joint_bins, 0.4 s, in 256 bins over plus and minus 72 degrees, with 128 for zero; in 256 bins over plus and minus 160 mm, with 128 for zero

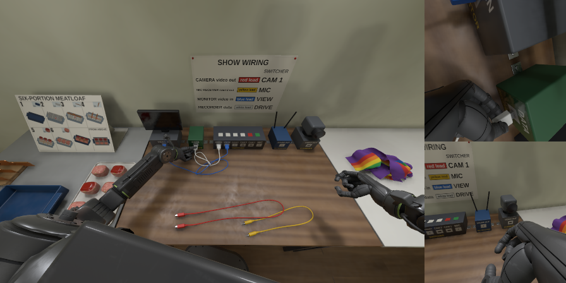R joints 131 13 142 130 -69 -69 -110, 408 -310 207, 14 64 -76, 97 -25 -4, 10, tips 15 23 91, 15 56 92, 5 36 62, -8 34 55, -18 33 50. L joints 7 36 -19 94 50 -44 135, 555 226 37, 68 -71 -16, -13 -33 94, 5, tips 15 -28 104, 17 -47 105, 6 -44 104, -8 -34 49, -16 -29 51. Torso joints 770. Base. Camera 127 19 637, 63 16 -76, 25 -97 0

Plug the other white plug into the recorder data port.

128 128 128 127 128 128 128 32 128 128 128 128 128 128 128 128 128 128 128 128 128 128 128 131 127 127 125 129 127 126 0 128 128 128 128 128 128 128 128 128 128 128 128 128 128 128 128 128 128 128
